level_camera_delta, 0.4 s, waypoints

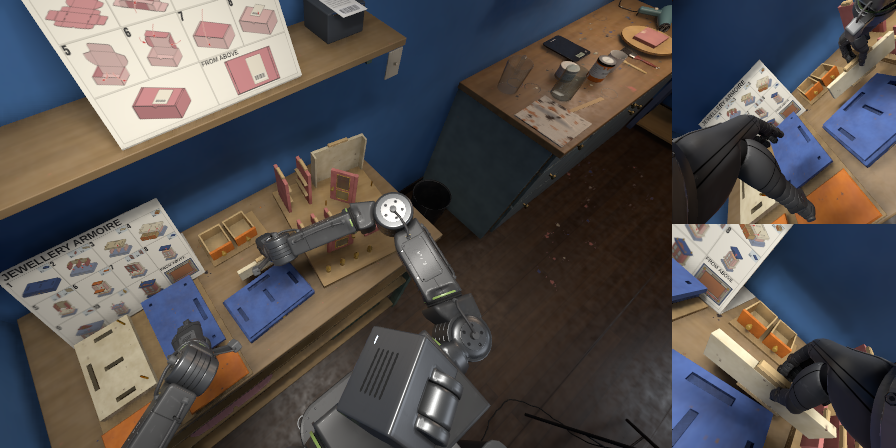R -178 928 457, 0 100 -1, -59 1 80, 6, tips 13 29 104, 20 47 105, 5 47 105, -8 34 48, -17 32 46. L -281 823 174, 0 100 0, 60 0 -80, 81, tips 13 10 103, 18 -89 104, 3 -90 105, -11 -90 102, -24 -88 86. Base. Camera 1069, 3 85 53, 100 -4 0

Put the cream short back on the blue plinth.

R463533449500491501494t504534480i496481491m498484491r500500500l500500500 L500500500500500500500 B500500500
